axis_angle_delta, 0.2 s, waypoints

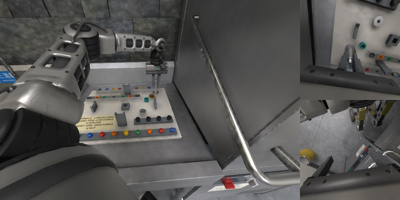R 210 -280 297, 0 0 -100, 0 100 0, 110. L 524 362 129, 1 0 -100, -70 72 -1, 15. Base. Head 40 38. Camera 106 56 417, 60 51 -62, 64 -77 0

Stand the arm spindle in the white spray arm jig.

right position: 0.0 0.0 0.0
left position: -4.7 2.2 0.4; rotation: -0.84 0.51 -0.19 0.2; gripper: 0.0
base: 0.0 0.0 0.0
head: -0.1 0.0
